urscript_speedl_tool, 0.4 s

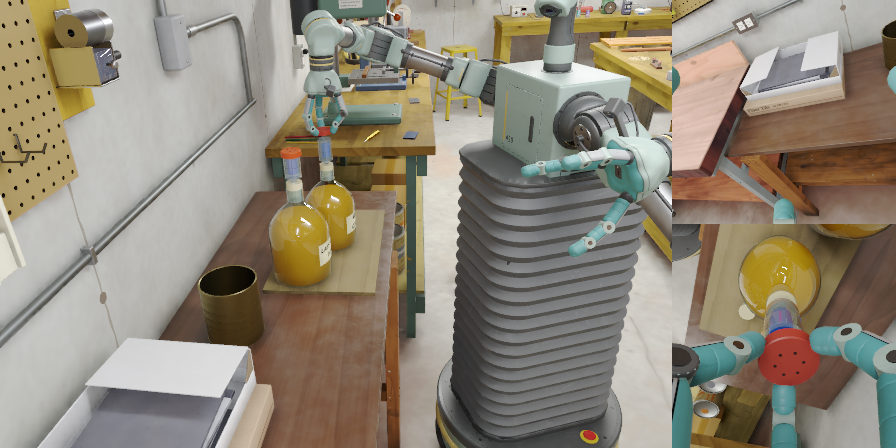R -56 399 1359, -4 100 1, -96 -4 27, 37, tips 0 -23 146, 25 14 146, -25 14 146. L 295 324 705, -96 25 -15, -18 -7 98, 142, tips 0 82 147, 71 -41 147, -71 -41 147. Base. Camera 740, -3 45 90, 100 6 0

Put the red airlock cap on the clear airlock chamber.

speedl(in_tool([0.002, -0.005, 0.021, -0.05, 0.00, 0.00]), a=5) # right
rq_move(214) # right
set_thumb([0.000, 0.000, 0.000]) # right
set_index([0.000, 0.000, 0.000]) # right
set_middle([0.000, 0.000, 0.000]) # right
speedl(in_tool([0.000, 0.000, 0.000, 0.00, 0.00, 0.00]), a=5) # left
rq_move(0) # left
set_thumb([0.000, 0.000, 0.000]) # left
set_index([0.000, 0.000, 0.000]) # left
set_middle([0.000, 0.000, 0.000]) # left
set_base([0.000, 0.000, 0.000])
